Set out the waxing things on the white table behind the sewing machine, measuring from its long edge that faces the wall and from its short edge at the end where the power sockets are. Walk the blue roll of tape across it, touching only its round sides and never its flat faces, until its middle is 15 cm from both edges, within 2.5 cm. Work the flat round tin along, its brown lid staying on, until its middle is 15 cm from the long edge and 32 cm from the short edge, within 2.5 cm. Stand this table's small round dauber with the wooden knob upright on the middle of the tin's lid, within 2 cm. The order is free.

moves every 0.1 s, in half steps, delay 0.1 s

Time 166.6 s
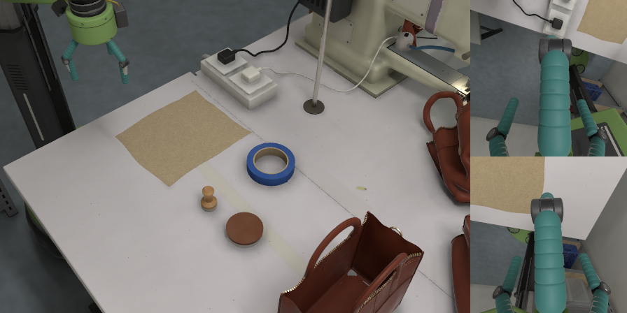C548 R435665456500600500490500401102e368590447 L491630548500600500490500401102e455588607

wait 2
R506504498505504496500
R516508497512510493500
R526514494521518485500
R538520489530526480500
R551526483538534473500
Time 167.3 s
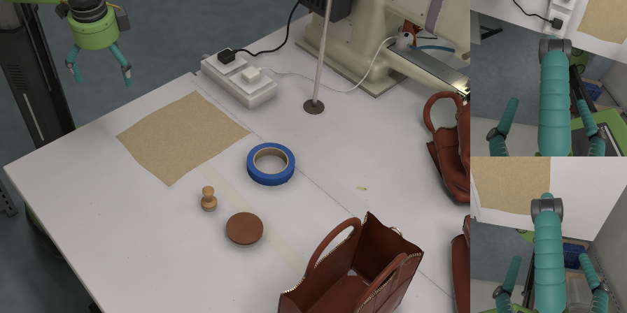C548 R439667455507599509482511402102e367594445 L491630549500600500490500401102e455588607

R563532476544542471500
R573538465548548467500
R579544454550554466500e496576467
R583554443548558467500e500586466
R584564435545562470500e511590467
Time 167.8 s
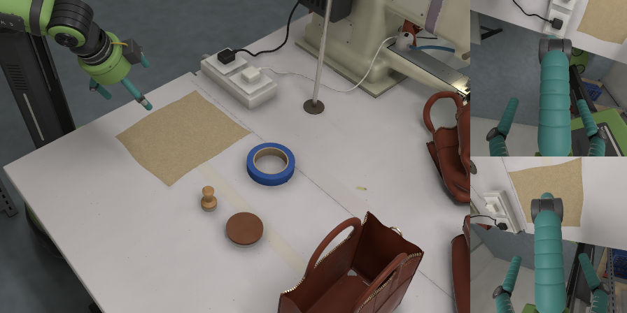C548 R453675448535587535458548423102e366609438 L491630549500600500490500401102e455588607

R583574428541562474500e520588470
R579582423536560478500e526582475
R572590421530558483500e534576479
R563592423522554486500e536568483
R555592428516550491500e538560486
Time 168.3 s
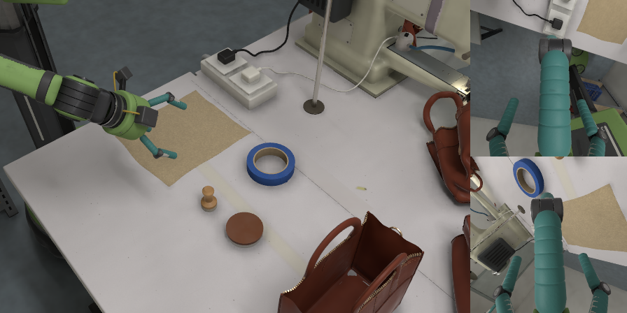C548 R470692433562570535442571461102e372626433 L491630548500600500490500401102e455588607

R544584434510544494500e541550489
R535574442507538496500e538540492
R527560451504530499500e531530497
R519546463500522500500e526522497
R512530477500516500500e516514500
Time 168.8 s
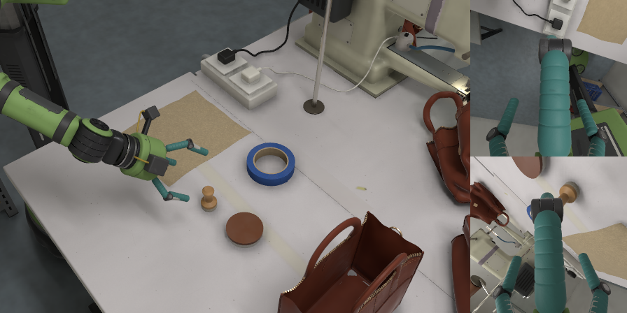C548 R477706422571567522436575481102e380634431 L491630548500600500490500401102e455588607

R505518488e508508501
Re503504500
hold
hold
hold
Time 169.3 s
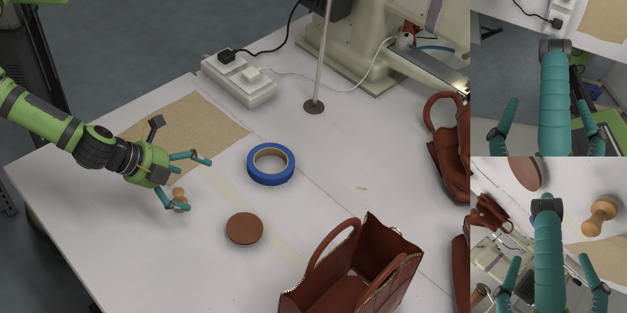C548 R478709420572567519436575483102e381635431 L491630548500600500490500401102e455588607

R493504501498504501460
R483510501498510501460
R468522506498520501460
R458532506500526500500
R460542508500526500500
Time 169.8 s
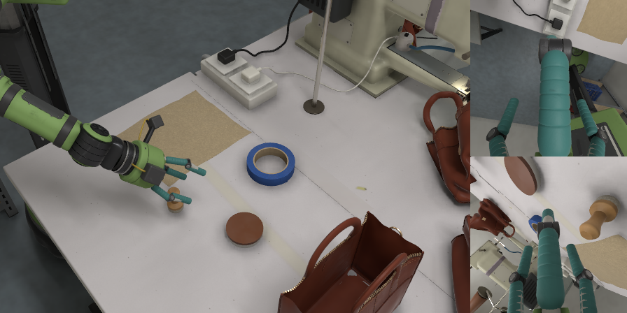C548 R474712421573567512434574489060e378633431 L491630548500600500490500401102e455588607

R467546504500520500500
R481544503
R492538499
R497532500
hold
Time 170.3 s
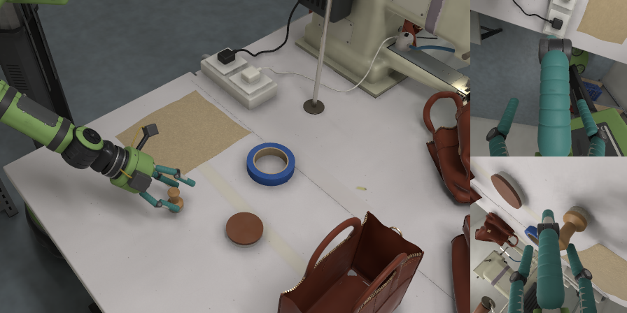C548 R470720421574567506433574494060e376636432 L491630548500600500490500401102e455588607

R498512501500500500500
hold
hold
hold
R500500500
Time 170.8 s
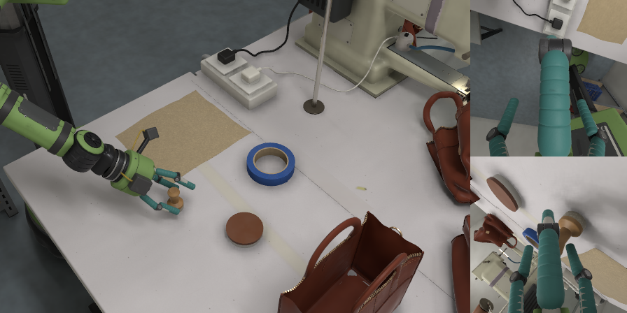C548 R470721421574567505433574494060e376637432 L491630548500600500490500401102e455588607

hold
R500500500501502502500
R497500500500504503500
R492502499501508507500
R489502499499510508500
R489500499499512508500
R490500501501512507500
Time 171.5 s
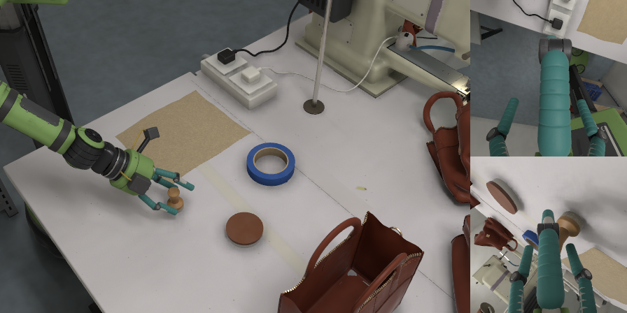C548 R469722421571570502430572497060e377635431 L491630548500600500490500401102e455588607

R494498502
R496500501501506504500
hold
hold
hold
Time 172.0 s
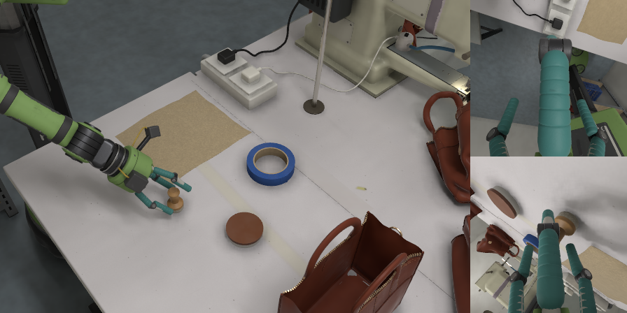C548 R467721421569572499428569501060e378632431 L491630548500600500490500401102e455588607

hold
R500500500500500500460
R500500500500500500460
R500500500500500500462
hold
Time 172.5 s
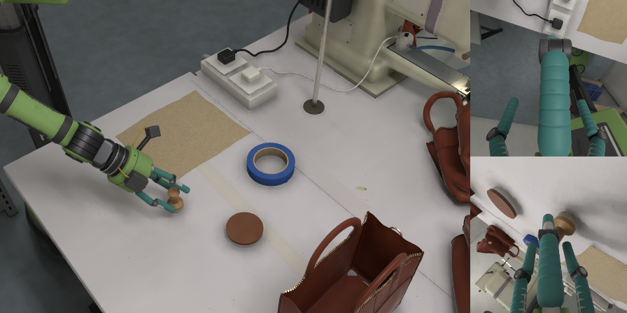C548 R467721421570572499428570501025e378632431 L491630548500600500490500401102e455588607

hold
hold
hold
R499486498
R498470494
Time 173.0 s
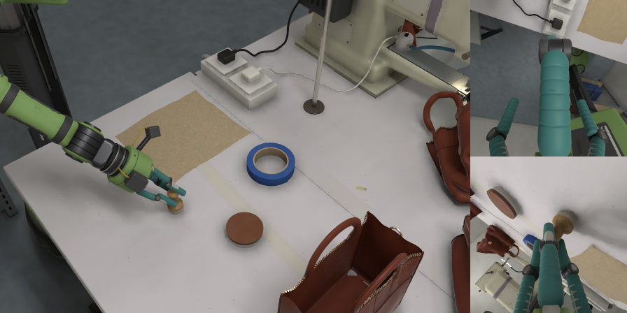C548 R467721421570572499428570501022e378632431 L491630548500600500490500401102e455588607

R493452480500502500500
R489442465500506500500
R478456437500514500500
R467478408500522500500
R459502383500530500500
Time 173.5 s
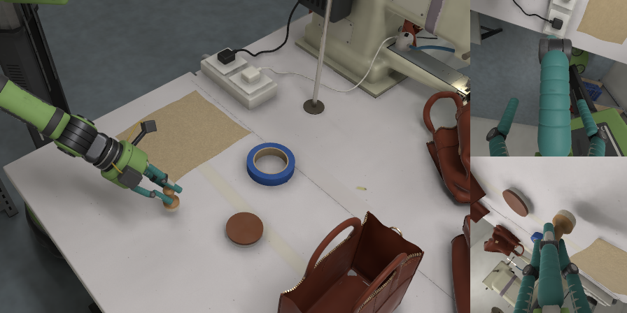C548 R465713414569572496428569504022e373627432 L491630549500600500490500401102e455588607

R456514373500532500500
R457520377500532500500
R460522390498528501500
R468524415498522501500
R478530443
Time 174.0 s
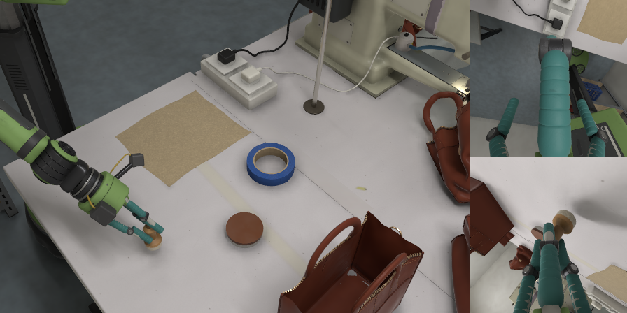C548 R457715390567572482431569520022e373633432 L491630548500600500490500401102e455588607

R487526469
hold
hold
hold
R500500500
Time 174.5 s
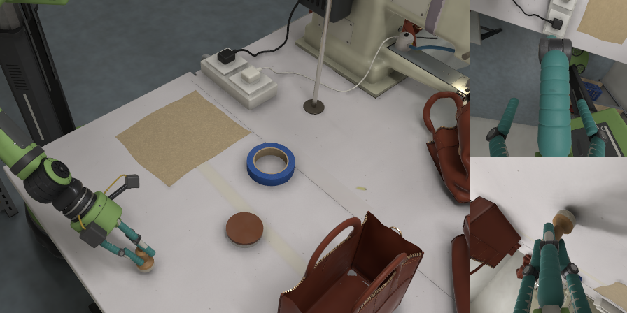C548 R455719384566572479431569522022e375635432 L491630548500600500490500401102e455588607

hold
R502502499
R502506499
R502510499
R502512499
R500514500
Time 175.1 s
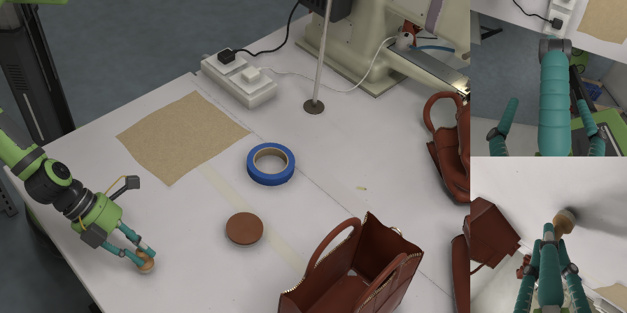C548 R455720384566572479431569522022e376636432 L491630548500600500490500401102e455588607

R500514500
R500514500
R500500500
hold
hold
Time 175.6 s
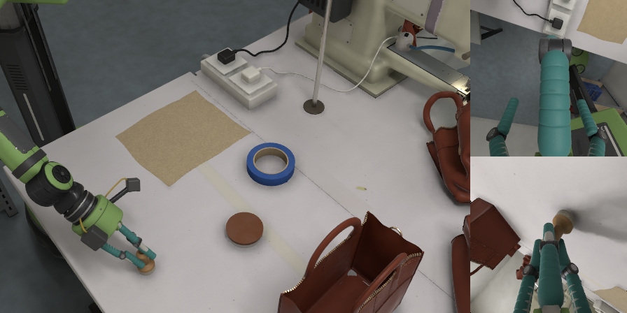C548 R455721384566572479431569522022e376637432 L491630549500600500490500401102e455588607

hold
hold
hold
R500500500500500500540
R500500500500500500540
R500500500500500500540
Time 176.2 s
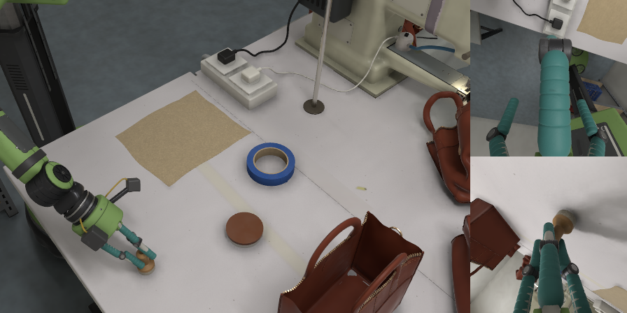C548 R455721384566572479431569522038e376637432 L491630548500600500490500401102e455588607

R500500500500500500540
R500500500500500500540
R500500500500500500527
hold
hold
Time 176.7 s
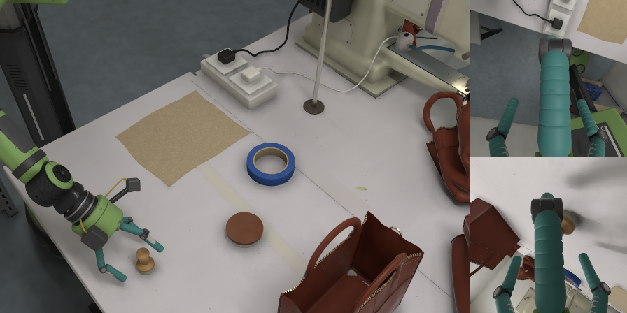C548 R455721384566572479431569522102e376637432 L491630548500600500490500401102e455588607

hold
R497486503
R493470504
R487446506
R486426509
R504412520
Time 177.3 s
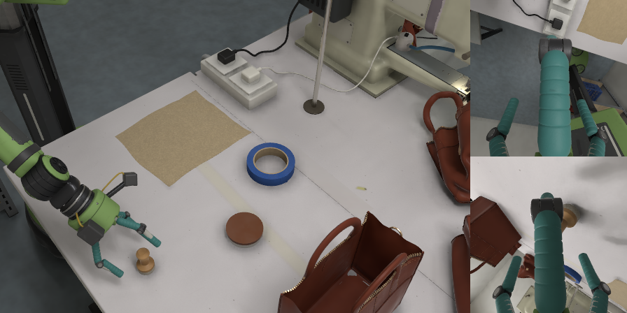C548 R454714385566572479431569522102e371633432 L491630548500600500490500401102e455588607

R525408533500496500500
R558432550500492500500
R585468564501488502500
R604500574501486502500
R614514579501486502500
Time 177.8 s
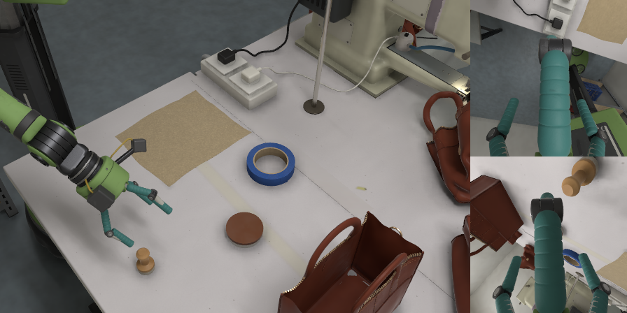C548 R465703395566573483429568518102e373627432 L491630549500600500490500401102e455588607

R614518579500486503500
R612518578500486503500
R612518578500486503500
R612518578500486503500
R612518578500486503500
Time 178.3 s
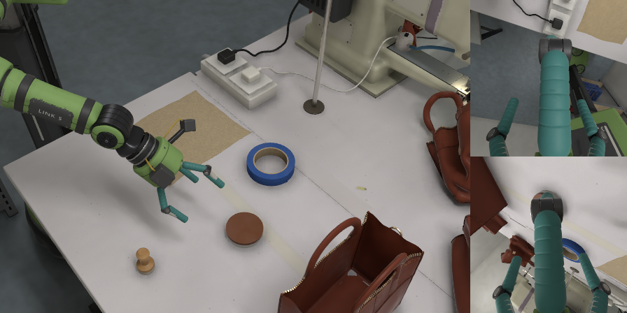C548 R488707412566575490426567511102e386639431 L491630549500600500490500401102e455588607

R612518578500486503500
R612520578500486503500
R612518578501484502500
R614520579501484502500
R614518579500484503500
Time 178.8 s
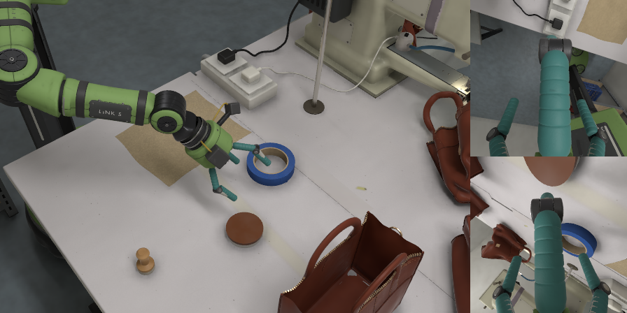C548 R511711428565576498424565503102e406653437 L491630548500600500490500401102e455588607

R614518579500486503500
R612518578500486503500
R608522576498488501500
R601526574498490501500
R583526561
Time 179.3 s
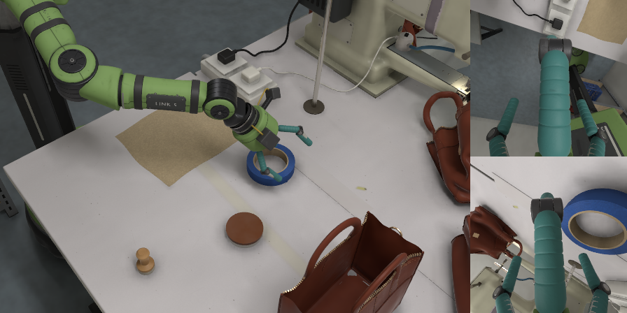C548 R533715445563577504423563496102e429660451 L491630548500600500490500401102e455588607

R563522547
R537516526
hold
hold
hold
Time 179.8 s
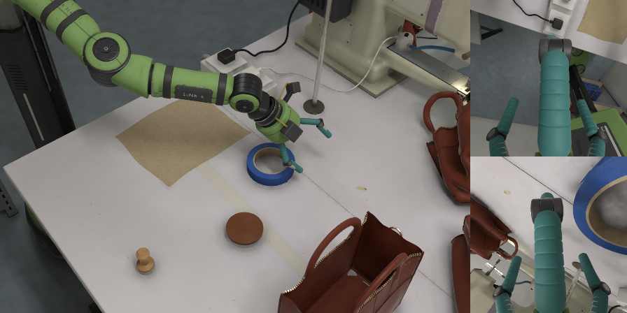C548 R541719451563578504423563495102e438661460 L491630549500600500490500401102e455588607

R501500502
hold
R501506502
R499522498501498502500
R496538498
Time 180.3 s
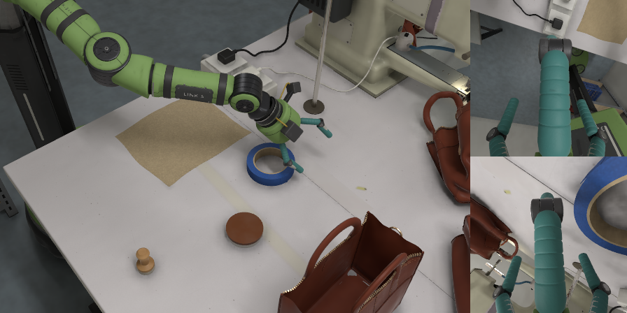C548 R542719451563577504423563495102e438662461 L491630549500600500490500401102e455588607

R490544498
R483540499500498503500
R475526495500498503500
R467514491500494506500
R460504487498490507500
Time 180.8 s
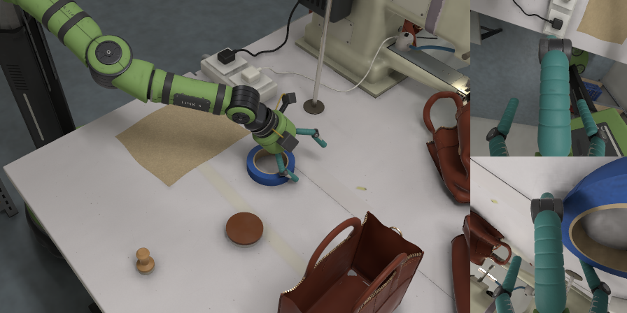C548 R538726451561579506422562493102e436665461 L491630549500600500490500401102e455588607

R451504482498486510500
R442504478499482511500
R432504471499478514500
R419506466497474518500
R411506462495472519500
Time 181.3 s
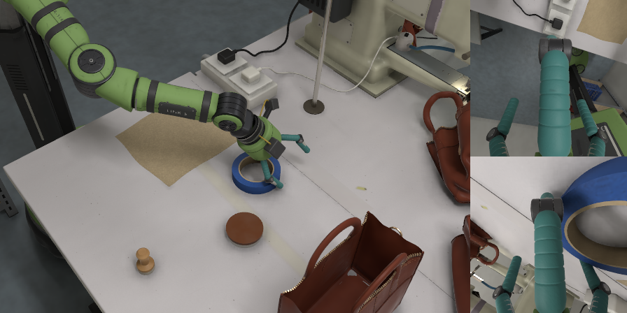C548 R526727445553584512418555482102e429664453 L491630549500600500490500401102e455588607

R406506459495472519500e454482458
R406504456495474519500
R407504455495478519500
R409506454495482519500
R409506451494490518500
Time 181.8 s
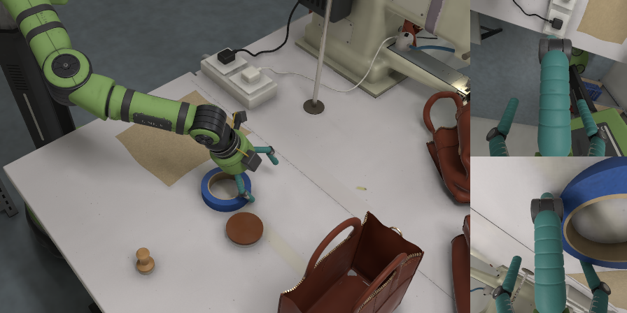C548 R507728436539591516416542466102e419660445 L491630549500600500490500401102e455588607

R409506448494498518500
R409506448494508518500
R412506448494518518500
R414506450494528518500
R419504453496536517500
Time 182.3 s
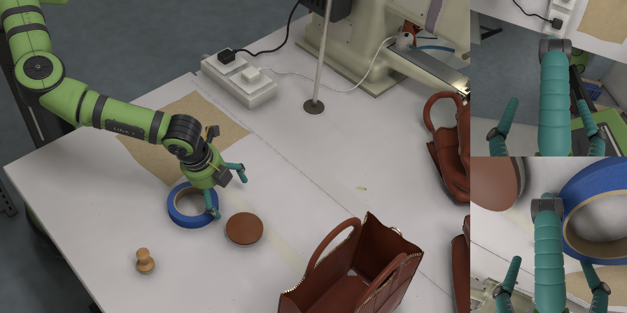C548 R489729425528595510410530469102e408656438 L491630548500600500490500401102e455588607

R423504461496540517500
R426504468497542515500
R427504478500544516500
R426504486500544516500
R421504499500544516500
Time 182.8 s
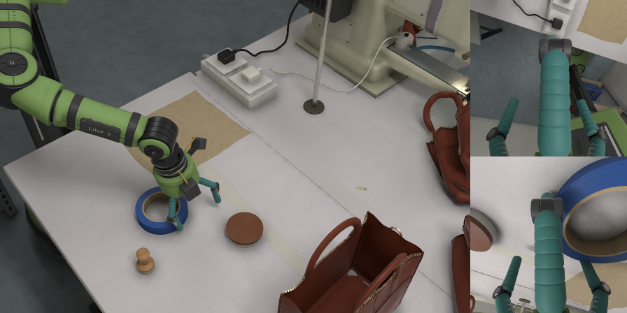C548 R474730419519598501402519498102e398651434 L491630548500600500490500401102e455588607

R414506510501540517500
R410506523503536519500
R409506537505530519500
R411504549505522519500
R413504555504516517500
